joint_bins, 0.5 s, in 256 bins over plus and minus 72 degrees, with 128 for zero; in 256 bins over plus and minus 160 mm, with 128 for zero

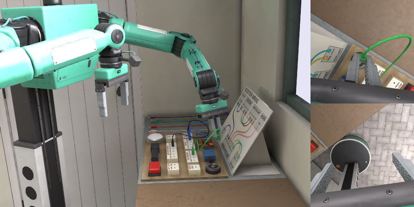R joints 77 57 -73 127 -92 99 -112, 456 -244 375, 0 0 -100, 1 -100 0, 110. L joints 72 32 -93 89 66 -65 18, 659 126 179, 24 -11 -97, -68 -73 -8, 11. Torso joints 877. Base. Camera 1026 -1109 671, -43 86 -27, 90 43 -5

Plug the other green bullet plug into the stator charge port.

128 128 128 128 128 128 128 255 129 131 136 130 139 106 196 0 128 128 128 128
